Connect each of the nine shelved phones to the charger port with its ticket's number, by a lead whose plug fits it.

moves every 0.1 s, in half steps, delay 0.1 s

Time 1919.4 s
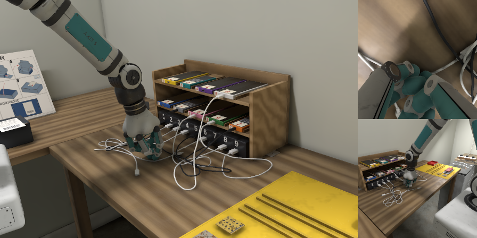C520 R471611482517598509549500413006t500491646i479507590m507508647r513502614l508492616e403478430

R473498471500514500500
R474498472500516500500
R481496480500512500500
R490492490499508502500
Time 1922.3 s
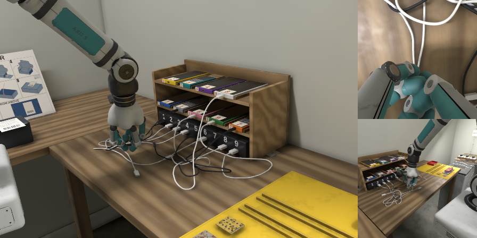C520 R455604485491598518593515465006t500491646i479507590m506508647r513502614l508492616e399476426

R487502511499466506500
R488502509499468506500
R489502508500474504500
R493500505500482504500
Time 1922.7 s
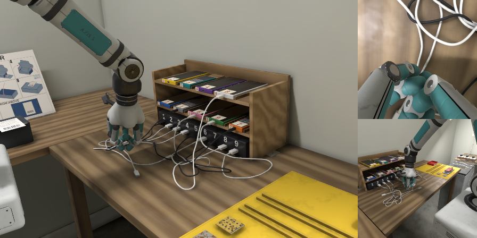C520 R452605487483598514597519488006t500491646i479507590m506508647r513502614l508493616e402478429

R496498503501490503500
hold
hold
hold
R495504502
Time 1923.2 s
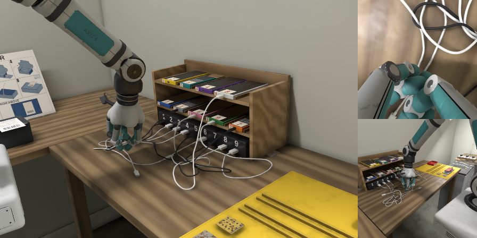C520 R451605488480597513598521495006t500491646i479507590m506508647r513502614l508493616e404478431

R491510509
R489516512498500499500
R489518512
R492516507
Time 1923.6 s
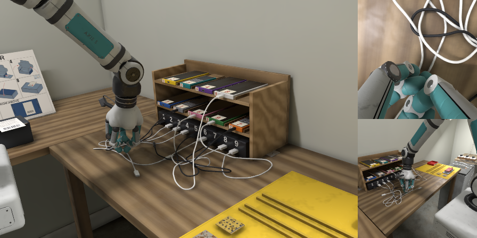C520 R449608491481597512598520495006t500491646i479507590m506508647r513502614l508493616e404479432

R495512497
R493508492
R491502488
R486498481
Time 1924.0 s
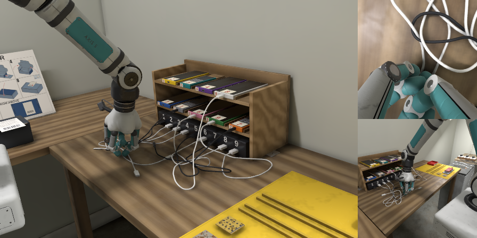C520 R448611490481597512598520494006t500491646i479507590m506508647r513502614l508493616e405480434

R482498471
R477498467
R477498467
R477498467
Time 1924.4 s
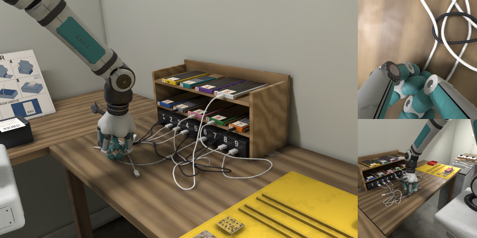C520 R443610484481597512598520494006t500491646i479507590m506508647r513502614l508493616e401477429

R476498466
R476498466
R478500465
R481500464
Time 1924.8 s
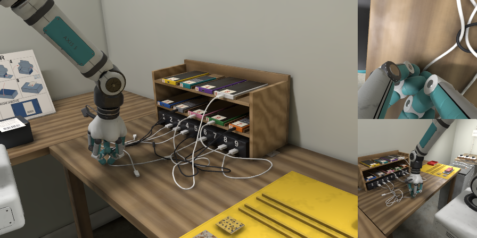C520 R439610478481597512598520495006t500491646i479507590m506508647r513502614l508493616e398476426

R480498466
R478498465
R479498468
R488494477
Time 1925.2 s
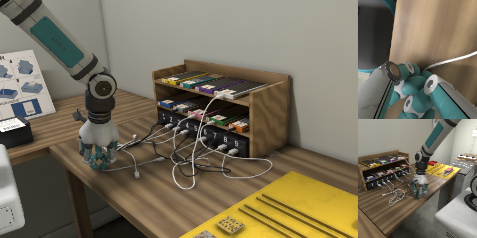C520 R434610470481597512598520494006t500491646i479507590m507508647r513502614l508493616e392474420

R497488489
R501470498
R504454505
R504454505
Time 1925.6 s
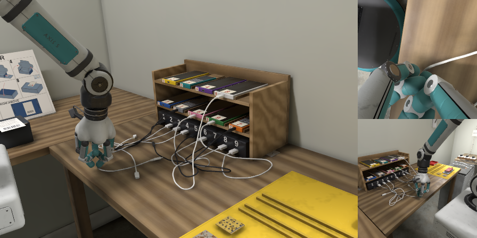C520 R434606469481597512598520494006t500491646i479507590m506508647r513502614l508493616e389473418

R503462502
R502478501
hold
hold
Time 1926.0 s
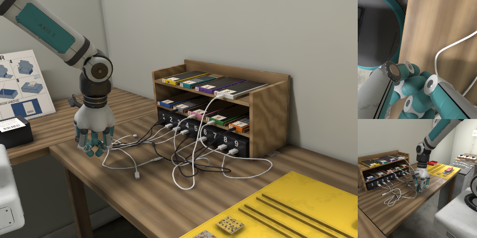C520 R434599470481597512598520495006t500491646i479507590m506508647r513502614l508493616e385472415

hold
hold
hold
hold
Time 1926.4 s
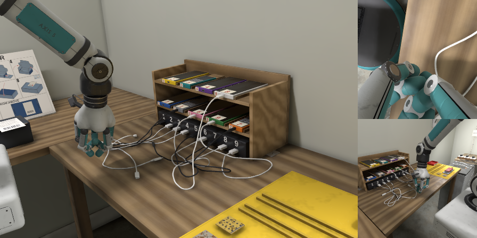C520 R434599470481597512598520495006t500491646i479507590m506508647r513502614l508493616e385472415

R519498511501502503500
R539498524499504506500
R562496541497504510500
R578496553498506512500
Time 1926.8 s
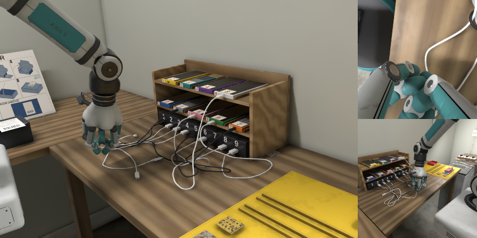C520 R440599474478597511597523493006t500491646i479507590m506508647r513502614l508492616e390473418

R585496557498508512500
R583496556498508512500
R581498556499506511500
R576502552500506509500
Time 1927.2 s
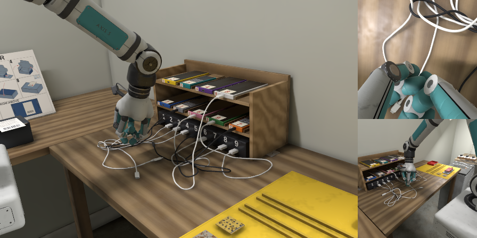C520 R458599487469594510594533487006t500491646i479507590m506508647r513502614l508492616e408480431

R563514544499504506500
R550524537501502503500
R541530530
R531530522
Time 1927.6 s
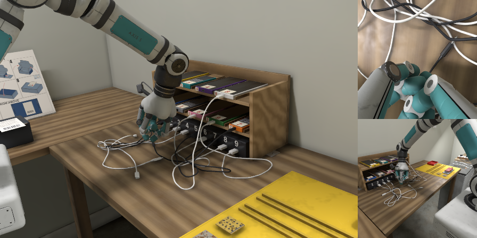C520 R472604497464593510592537484006t500491646i479507590m506508647r513502614l508493616e424491441

R518526512
R509522505
R503516499
R496514495
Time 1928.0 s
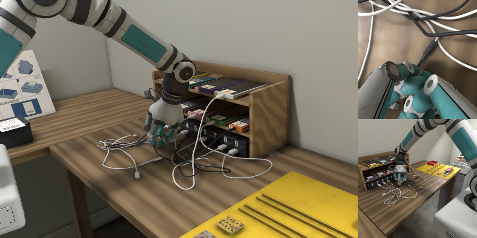C520 R475609500465593511592537484006t500491646i479507590m506508647r513502614l508493616e427495444

R489508491
R483502490
R477498487
R474498485
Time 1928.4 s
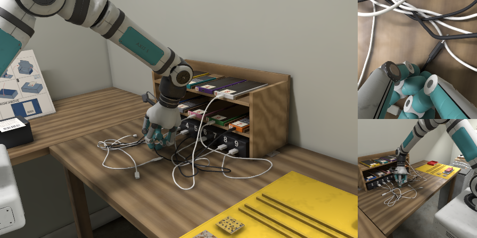C520 R473610498465593511592536484005t500491646i479507590m506508647r513502614l508493616e426494443

R473498483
R473500483
R472498484
R474498485
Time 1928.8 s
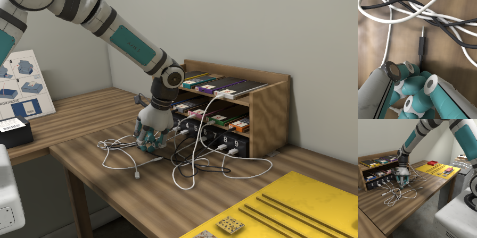C520 R467610495465593511592536484005t500491646i479507590m506508647r513502614l508493616e423491441

R485494489
R498486492
R510472487
R517458482
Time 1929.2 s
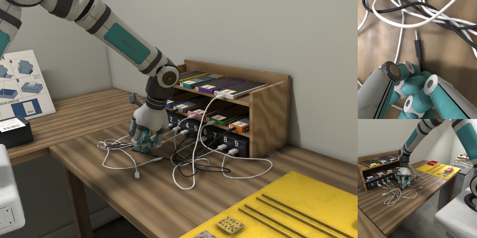C520 R465609493465593511592536484005t500491646i479507590m506508647r513502614l508493616e420489440

R518456480
R514466483
R506482490
hold
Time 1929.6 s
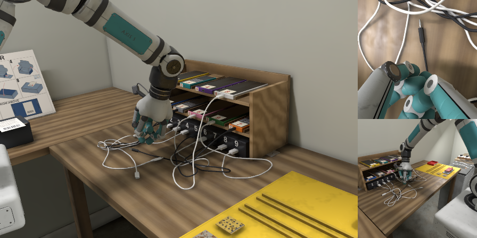C520 R468601490465593511592536484005t500491646i479507590m506508647r513502614l508493616e419486436

hold
R497496501501494498500t500503495i512496529m496495490r492494510l493506510
R495494504503488495500t500501488i563480562m499498486r486505517l435486536
R493492508504480489500t500495490i625459542m503504491r486508515l386471516
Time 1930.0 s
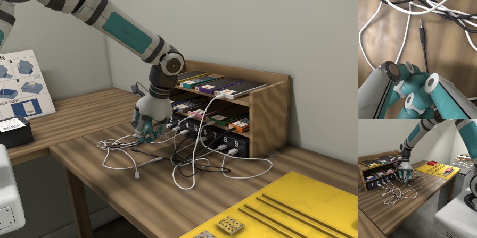C520 R468600490466594510593535489003t500490643i484504612m505507641r509503626l501492628e418486436

R491492509505474487500t500496490i621461524m504505493r487510507l394472508
R491490509507470488500t500497492m505503494r487510505l423481485
R491490509509470489500t500491497i532490484m505504495r488514506l470494482
R491492509509472489500t500489498i513497491m505506496r489512502l487498490
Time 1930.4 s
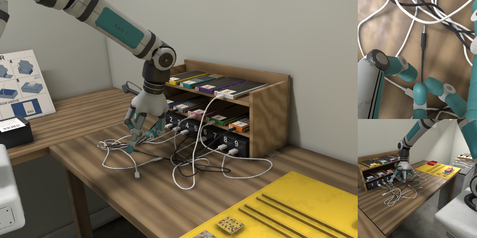C520 R466599492472596508596527508014t500485634i600467639m511515635r496512631l398466638e415484436

R492490507509472489500t500488500i510497492m506508498r489509501
R491490509511470488500t500491500i508498493m505507499r491507500l496499496
R491490509510470490500t500494500
R491490509512472491500
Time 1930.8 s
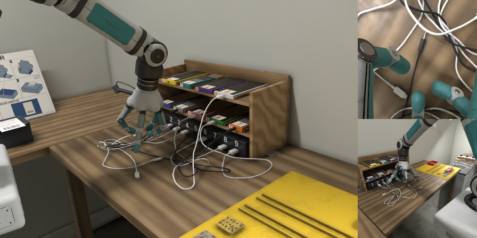C520 R464597495479597510593517531040t500472633i612464630m516522632r485522632l391465633e411482435

R492492507512472491500l498499497
R493492505508478493500
R494494503506484497500r499500500
Rl498499498
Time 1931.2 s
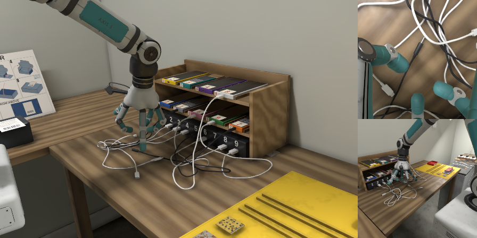C520 R463596497482597514586509550043t500470633i611464631m517524632r483524632l392465634e407480433

R499498497501498498500l498499498
hold
hold
Ri503499497r504494503l502501501
Ri491503508l507502505
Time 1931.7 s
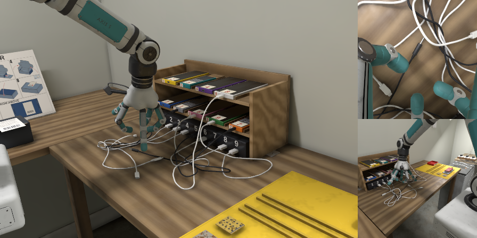C520 R463596497483598514586508551044t500470633i611464631m517524632r482524632l393465634e407480433

Ri489504509r503496503l512504508
Ri479507515r500500505l522507512
Ri478507513r498503505l522507511
Ri478507511r498504505l519506508
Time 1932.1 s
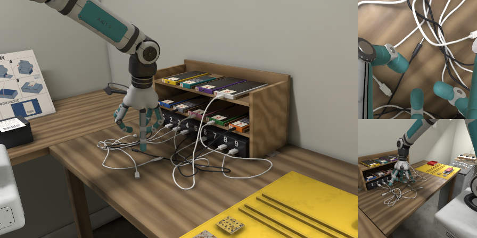C520 R463596497483598514586508551041t500470633i597469642m517524632r485520638l415472648e407480433

Ri477507509r497504505l511504504
Ri476508507r497504505l506502502
Ri476508505r497505505l503501501
Ri476508503r498503503
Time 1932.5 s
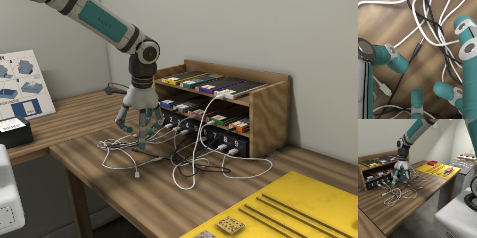C520 R463596497483598514586508551045t500470633i569478653m517524632r481525644l430477654e407480433

Ri476508501
Ri476508499
Ri476508497l501500500
Ri476507495
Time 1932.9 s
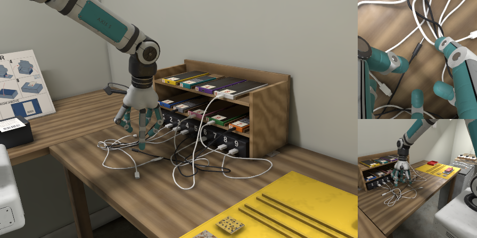C520 R463596497483598514586508551047t500470633i544486655m517524632r480528647l431477654e407480433

Ri477507493l502501500
Ri478507491l504502500
Ri479507489l506502500
Ri480507488l507502500
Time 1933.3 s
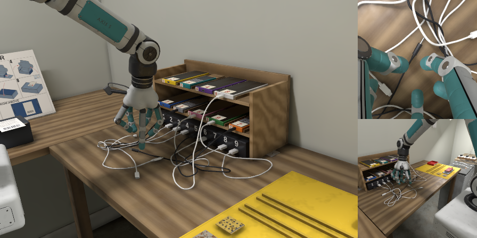C520 R463596497483598514586508551047t500470633i516495648m517524632r480528647l434479655e407480433

Ri481506486l509503500
Ri482506485l509503500
Ri484505483l509503499
Ri488504485l508503499
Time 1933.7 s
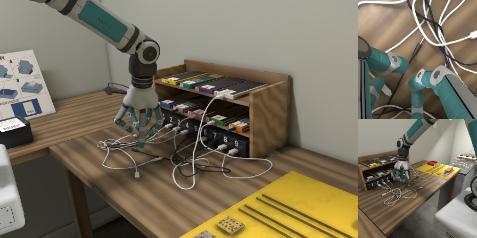C520 R463596497483598514586508551047t500470633i492502633m517524632r480528647l444482655e407480433

Ri493502488l507502498
Ri496501490l507502498
Ri498501491l507502498
Ri498501492l507502497
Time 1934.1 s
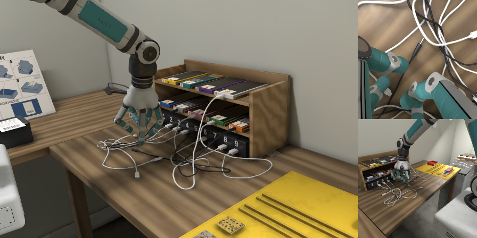C520 R463596497483598514586508551047t500470633i480506615m517524632r480528647l455485653e407480433

Ri499501492l507502497
Ri499500492l507502497
Ri500500492l507502496
Ri500500492
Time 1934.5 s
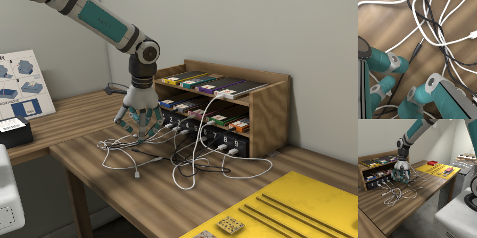C520 R463596497483598514586508551047t500470633i479507605m517524632r480528647l463488649e407480433

Ri501500492
Ri501500492
hold
Rr506491500l510504500
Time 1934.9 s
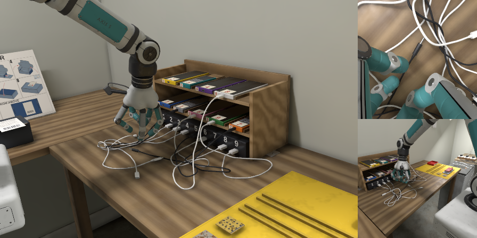C520 R463596497483598514586508551047t500470633i480507596m517524632r480528647l467489647e407480433

Rr506492501l510503501
Rr513483491l520507491
Rr513483490l520507490
Rr512483488l519506488
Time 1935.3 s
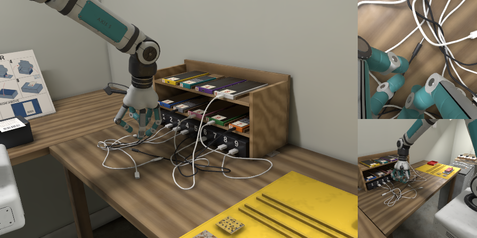C520 R463596497483598514586508551039t500470633i480507593m517524632r486519646l478493646e407480433

Rr511485487l518506487
Rr510485485l517506485
Rr507485485l515508485
Rr505484484l514509484
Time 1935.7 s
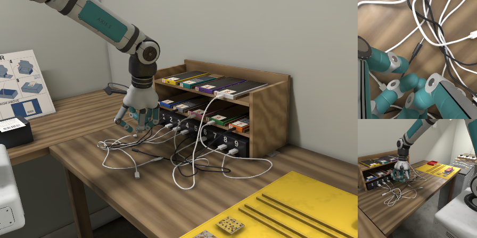C520 R463596497483598514586508551028t500470633i480507593m517524632r504504631l500494632e407480433

Rr503484484l512510484
Rr502484483l511511484
Rr501484483l510512483
Rr500484483l510513483
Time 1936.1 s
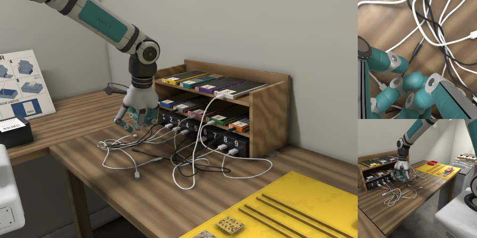C520 R463596497483598514586508551030t500471633i480507593m517524632r510502625l506492625e407480433

R501504498r499484483l509513483
R501532498494500506500r499484483l509514483
R501558498490498510500r498484483l508514483
R500544500r498484483l508514483
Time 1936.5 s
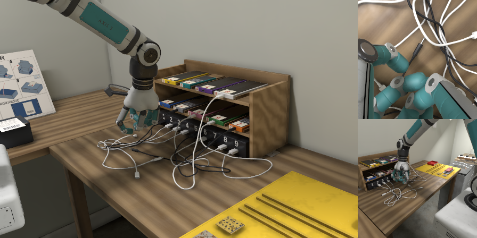C520 R463601497480597511585512551033t500470633i480507593m517524632r513501620l509491620e412483437

R498514499499500502500r498484483
Rl507514483
Rr497484483
hold
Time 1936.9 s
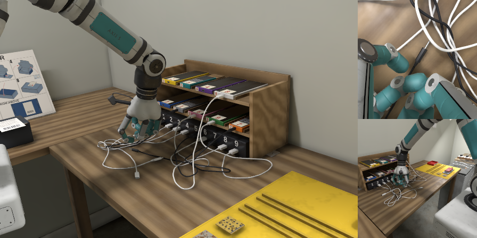C520 R463605497478597509585514551033t500470633i480507593m517524632r514500618l510491618e413484438

Rl507514483
Rr497485483
hold
hold
Rr498488487l505512488
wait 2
Rm496494502
hold
Rm492489492
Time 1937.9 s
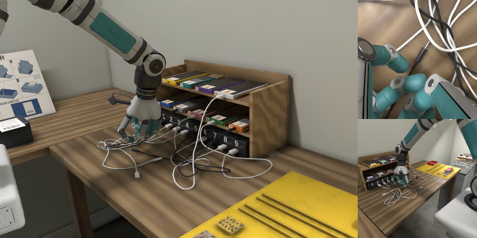C520 R463605497478597509585514551031t500470633i480507592m516522634r514501616l510491617e413484438

Rm492489491
Rm492490491
Rm493490491l505512488
Rm493491490
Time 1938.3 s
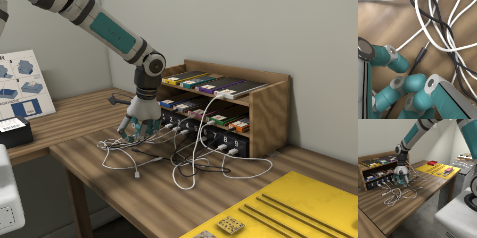C520 R463605497478597509585514551025t500470633i480507591m511514630r514500616l510491617e413484438

Rm493491490l505512488
Rm492491490
Rl505512488
Rm492491490r497488488
hold
